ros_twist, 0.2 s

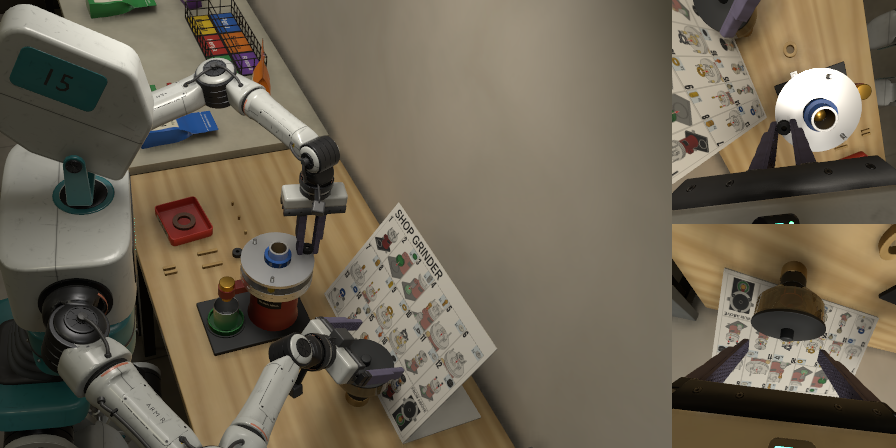R 603 -155 157, 78 33 -53, -39 92 0, 128. L 504 92 207, 0 0 -100, -100 1 0, 23. Base. Camera 170 -1042 1434, 23 68 -70, 97 -21 12

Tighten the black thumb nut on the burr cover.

right_twist: {linear: {x: 0.000, y: 0.000, z: 0.000}, angular: {x: 0.00, y: 0.00, z: 0.00}}
right_gripper: {position: 0.128}
left_twist: {linear: {x: 0.000, y: 0.000, z: 0.000}, angular: {x: 0.00, y: 0.00, z: -2.21}}
left_gripper: {position: 0.000}
cmd_vel: {linear: {x: 0.000, y: 0.000}, angular: {z: 0.00}}
